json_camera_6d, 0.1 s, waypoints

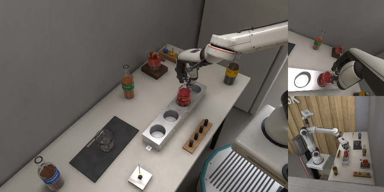R 183 -66 1018, 4 66 75, -46 -65 60, 16, tips 22 45 176, 33 83 178, 8 82 178, -14 61 80, -31 59 72. Base. Camera 916, -3 -67 -74
{"arm": {"position": [0.183, -0.066, 1.018], "rotation": [-0.886, 0.372, -0.275, -0.461, -0.654, 0.600], "gripper": 0.016, "thumb": [0.022, 0.045, 0.176], "index": [0.033, 0.083, 0.178], "middle": [0.008, 0.082, 0.178], "ring": [-0.014, 0.061, 0.080], "little": [-0.031, 0.059, 0.072]}, "base": [0.000, 0.000, 0.000]}

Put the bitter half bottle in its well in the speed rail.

{"arm": {"position": [0.184, -0.061, 1.023], "rotation": [-0.887, 0.362, -0.288, -0.462, -0.654, 0.600], "gripper": 0.001, "thumb": [0.023, 0.074, 0.166], "index": [0.031, 0.069, 0.172], "middle": [0.007, 0.066, 0.170], "ring": [-0.014, 0.060, 0.080], "little": [-0.030, 0.059, 0.072]}, "base": [0.000, 0.000, 0.000]}
